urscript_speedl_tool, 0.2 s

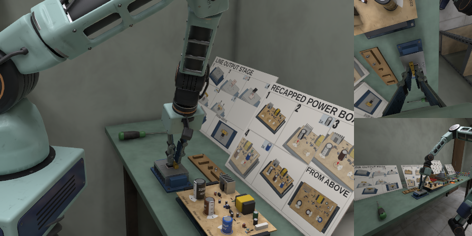R -4 450 921, -14 93 33, -92 1 -39, 11. Base. Camera 522, 0 34 94, 100 -1 0

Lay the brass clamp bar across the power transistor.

speedl(in_tool([0.004, 0.002, 0.012, 0.00, 0.00, 0.00]), a=5)
rq_move(255)
set_base([0.000, 0.000, 0.00])
